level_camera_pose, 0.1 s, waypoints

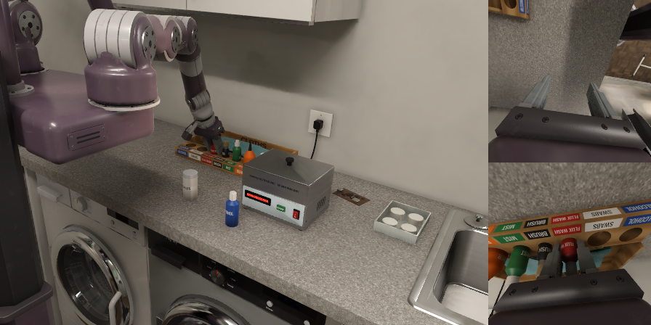R -77 524 1322, 24 90 38, -85 0 53, 30. L -414 324 1301, 0 100 0, -58 0 -81, 70. Base. Camera 579, 2 40 92, 100 -5 0
R481631581524590538415500553030 L396581575500600500442500419070 B500500500

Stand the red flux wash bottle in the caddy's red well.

R481631581524590538415500553037 L397581575500600500442500419070 B501500500
